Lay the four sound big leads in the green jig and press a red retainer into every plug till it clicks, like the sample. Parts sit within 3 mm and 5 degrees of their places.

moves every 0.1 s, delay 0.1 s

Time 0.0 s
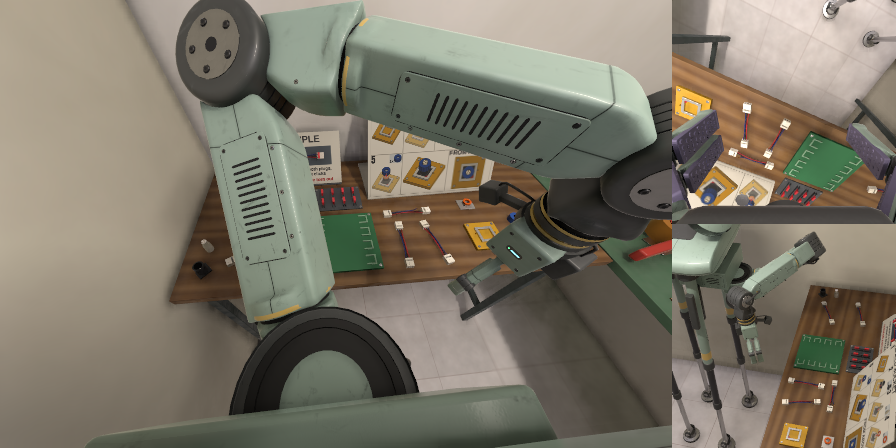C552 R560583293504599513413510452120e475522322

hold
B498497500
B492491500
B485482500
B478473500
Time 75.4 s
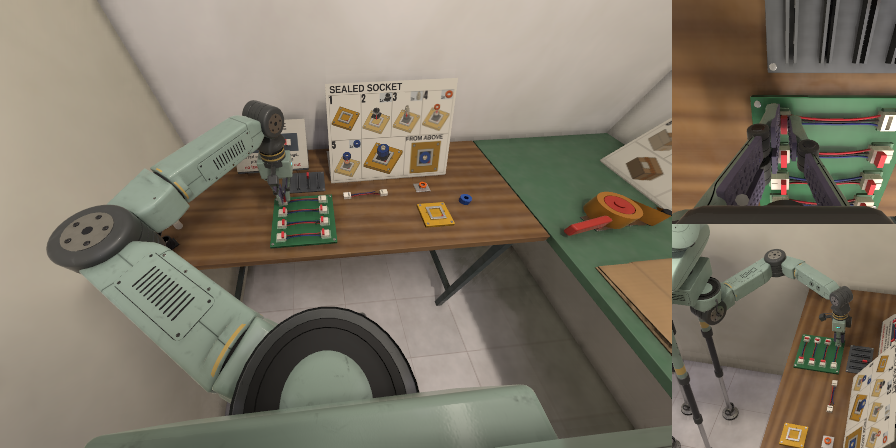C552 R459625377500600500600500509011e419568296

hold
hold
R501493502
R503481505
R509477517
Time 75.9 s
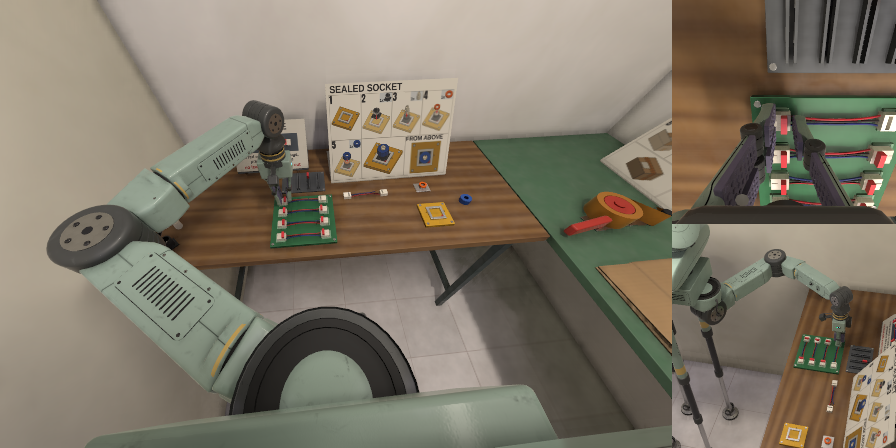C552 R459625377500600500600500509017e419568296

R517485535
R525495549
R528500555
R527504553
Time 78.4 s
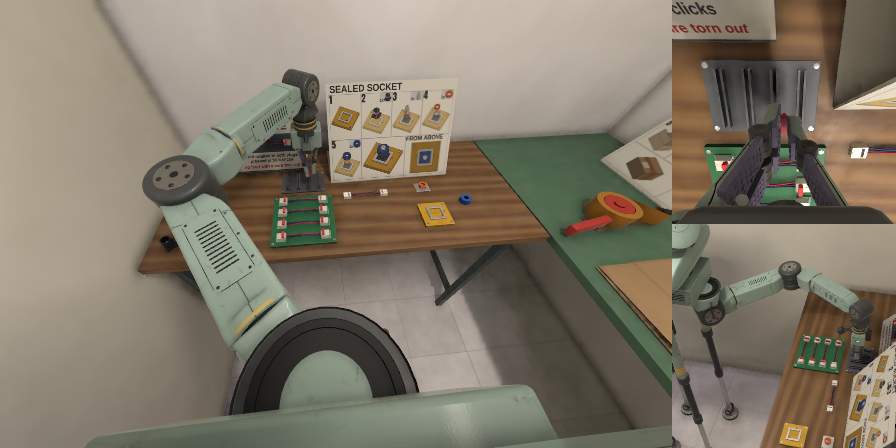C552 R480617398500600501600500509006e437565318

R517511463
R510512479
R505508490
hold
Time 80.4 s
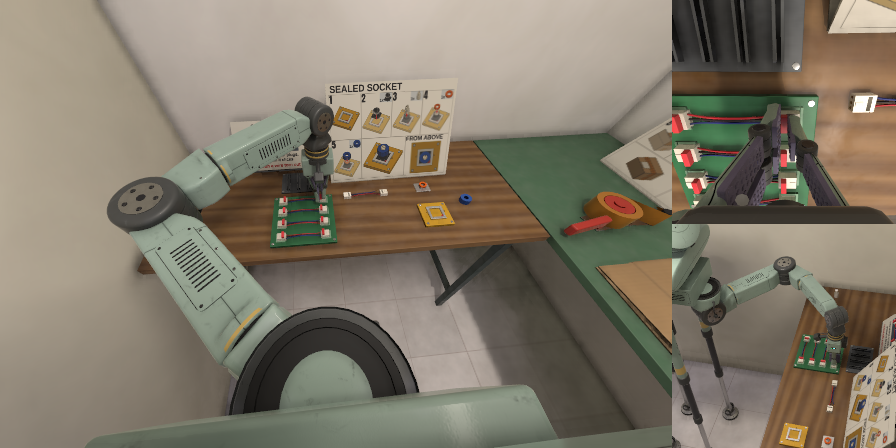C552 R487625379500600500600500509006e429568310

hold
hold
hold
hold
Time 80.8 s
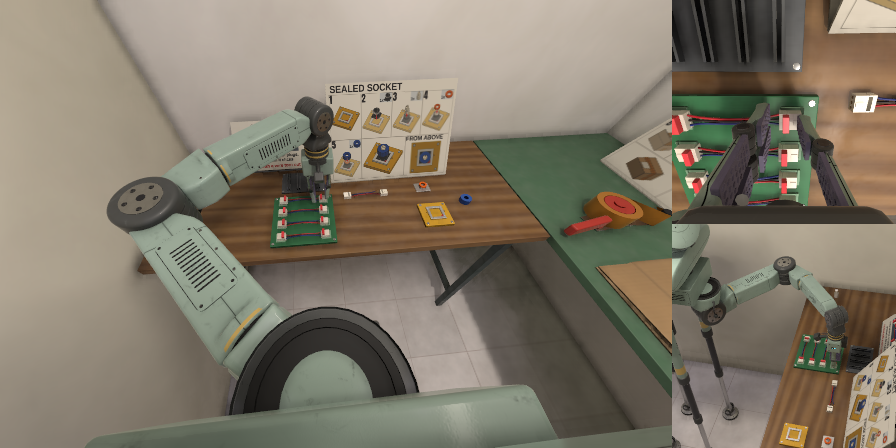C552 R487624379500600500600500509033e429568310

hold
hold
R500493500
R500481500
R500466495505500501500
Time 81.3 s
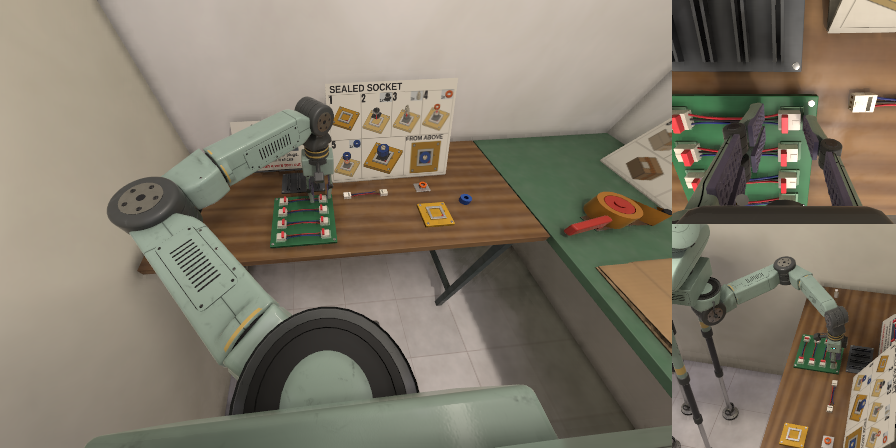C552 R487625379500600500600500509040e429568310

R501456486513500502500
R502454473519500502500
R503461463522500501500
R503470460520500501500e476492456
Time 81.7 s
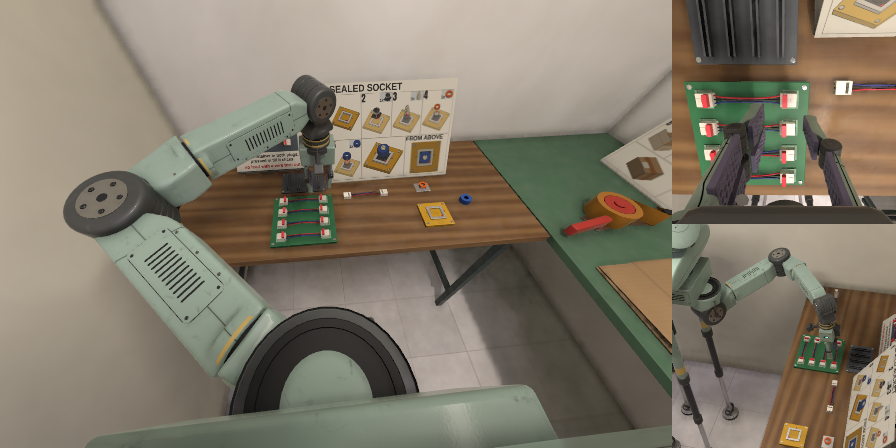C552 R488608374498599515600500509040e424559302

R503478466514500501500
R502485477508500501500
R501494490503500500500
hold
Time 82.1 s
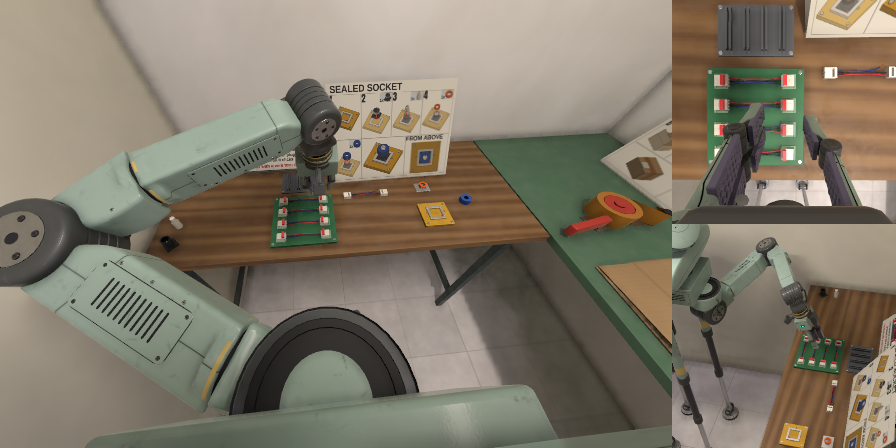C552 R489598360497593537600500509040e416556288

hold
hold
hold
hold
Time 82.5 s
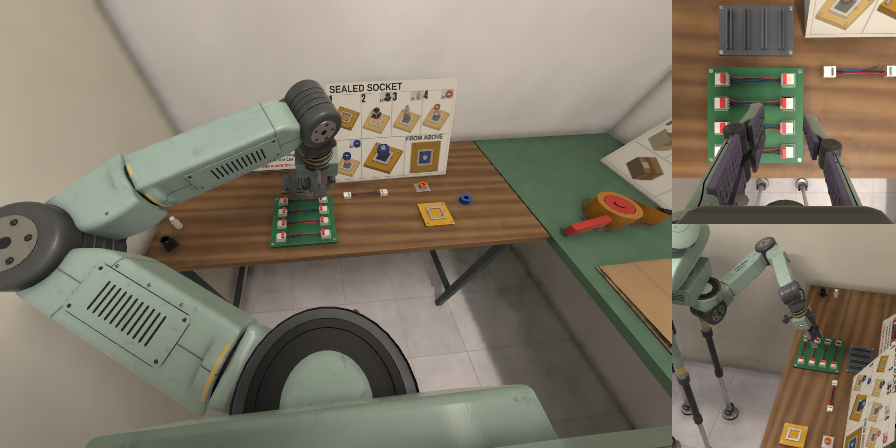C552 R489597359497593538600500509040e416556287

hold
hold
hold
hold
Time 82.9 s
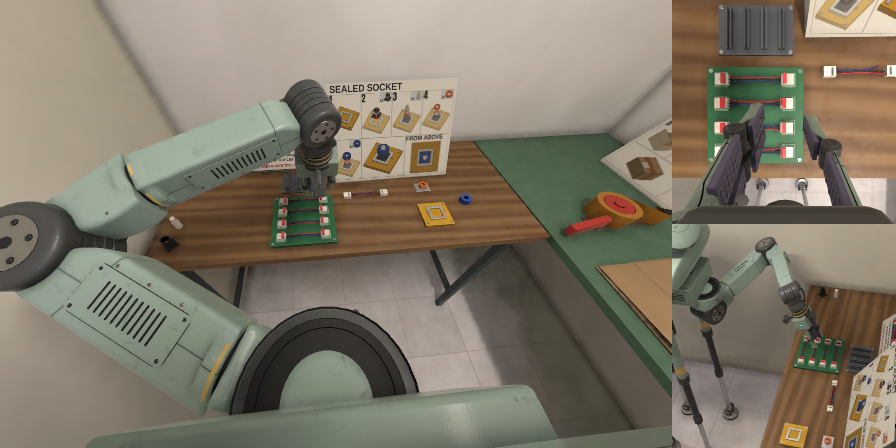C552 R489597359497593537600500509040e416556287

hold
hold
hold
hold
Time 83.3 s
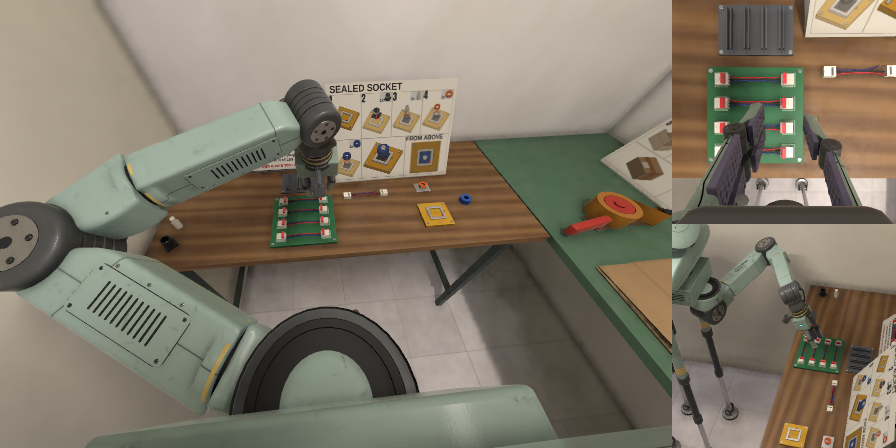C552 R489597360497593537600500509040e416556287

done
